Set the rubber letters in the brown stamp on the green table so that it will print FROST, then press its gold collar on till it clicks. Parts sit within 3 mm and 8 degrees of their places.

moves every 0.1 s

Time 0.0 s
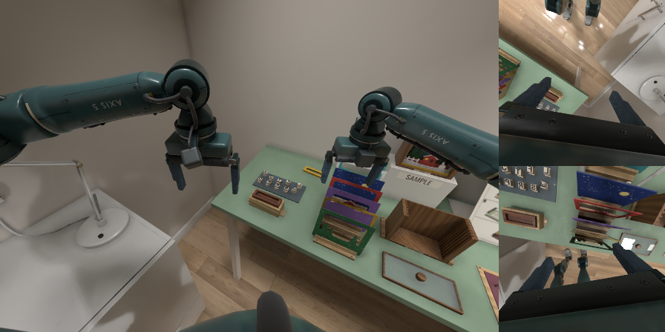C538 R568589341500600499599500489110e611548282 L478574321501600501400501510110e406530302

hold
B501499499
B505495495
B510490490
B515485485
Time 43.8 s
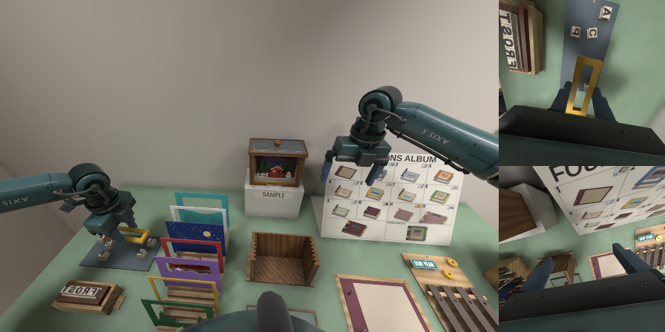C538 R568589341500600499599500489110e611548282 L410623320498600501511499599039e372543264

L477498451500497500500
L477500451500497500500
L477502452499497500500
L479505456
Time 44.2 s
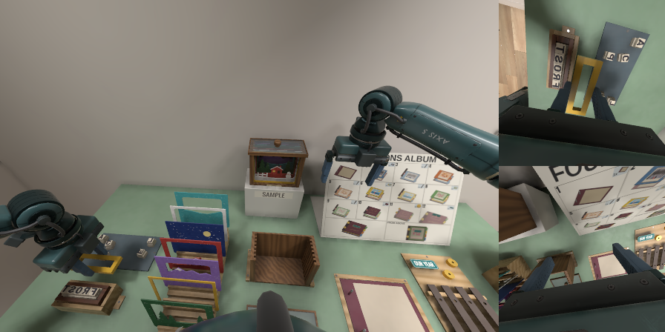C538 R568589341500600499599500489110e611548282 L401623302498600501508499600039e367544240

L481507461e502500454
L487508472500500499500
L492508484
L497506493
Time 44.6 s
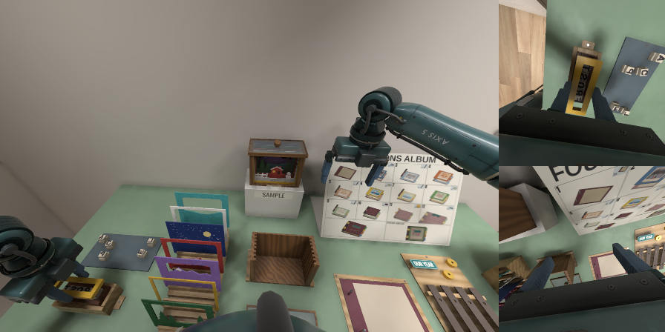C538 R568589341500600499599500489110e611548282 L395627289498600501507499600039e367544226

L499504498
hold
hold
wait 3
L500502501500500501500
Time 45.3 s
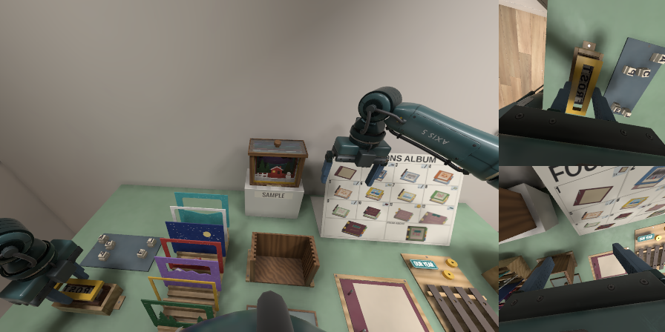C538 R568589341500600499599500489110e611548282 L394628289498600501507499600039e367544225

L501505501
L501507501501500501500
L500508500
L500508499
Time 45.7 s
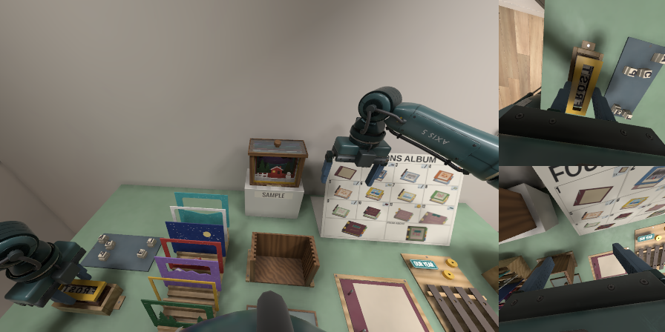C538 R568589341500600499599500489110e611548282 L395630289497600502507499600039e367544227

L500507500
L500507500
L500508500
L500508500
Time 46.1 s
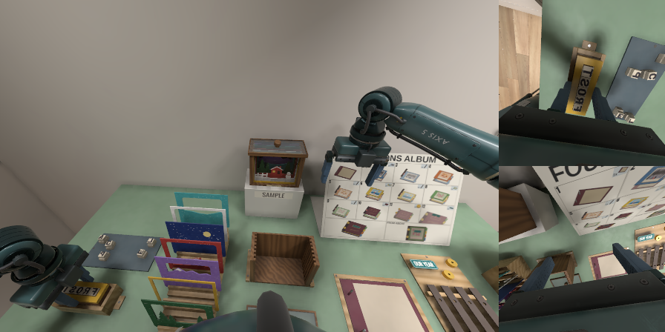C538 R567589341500600500599500489110e611548282 L395633289497600502507499600039e367543229

L500510500
L499512500
L499514499
L499514499
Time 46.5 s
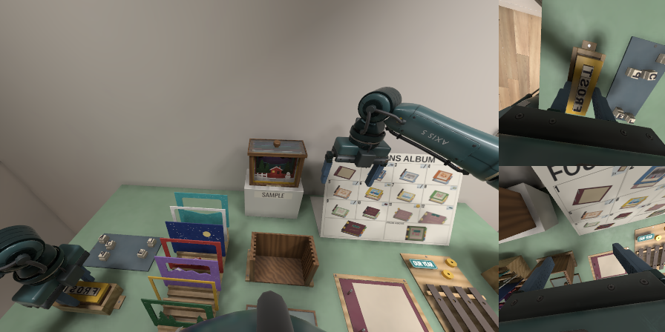C538 R567589341500600500599500489110e610548282 L394634290497600502507499600039e366543230

hold
hold
L499509499
L499505499
L500501499
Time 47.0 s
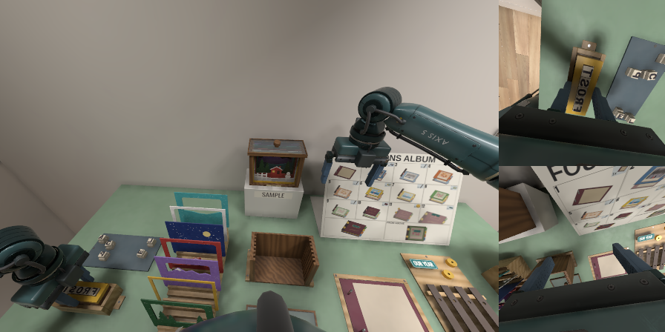C538 R567589341500600499599500489110e611548282 L394633289497600502507498600039e367543229

L500498500
L500496500
L500496500
L500497500
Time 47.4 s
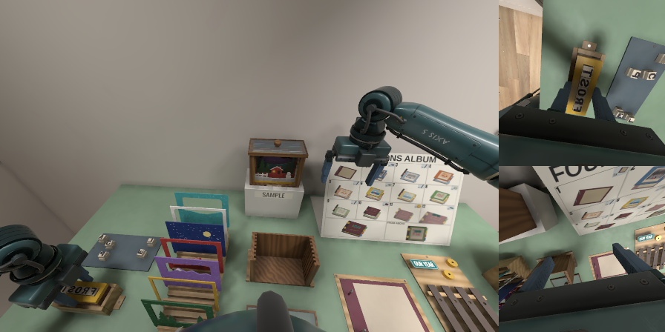C538 R568589341500600499599500489110e611548282 L395632289497600502507499600039e367543228

hold
hold
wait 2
L500502500
L500503500
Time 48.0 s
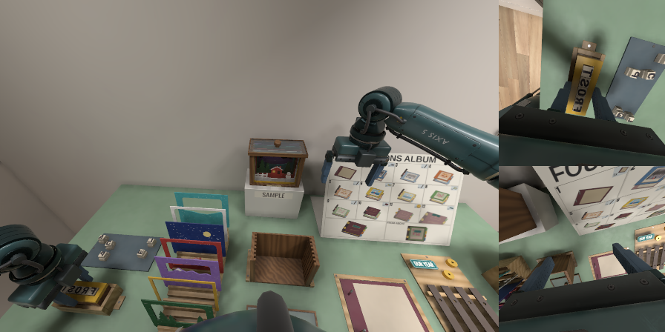C538 R567589341500600499599500489110e611548282 L395632289497600502507498600039e367543228

L500503500
L500502500500500500515
hold
hold
